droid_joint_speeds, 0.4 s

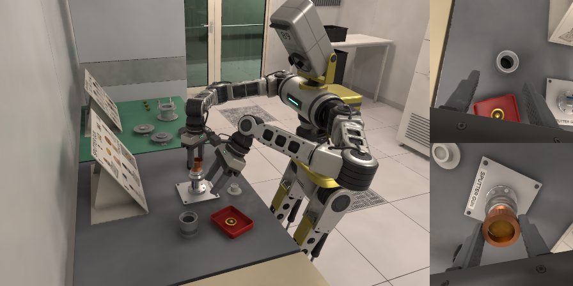R joints 83 7 -78 73 -100 98 -67, 487 12 140, 1 0 -100, 75 66 1, 47. L joints 89 65 -81 119 -112 77 57, 487 258 199, 54 -3 -84, 1 -100 4, 60. Torso joints 435. Base. Camera 680 1051 740, -22 -87 -45, -97 24 0

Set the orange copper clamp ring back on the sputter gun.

[-0.01, 0.00, 0.00, 0.00, 0.00, -0.01, 0.02, 0.66, 0.00, 0.00, 0.00, 0.00, 0.00, 0.00, 0.00, 0.46, 0.000, 0.000, 0.000, 0.000]
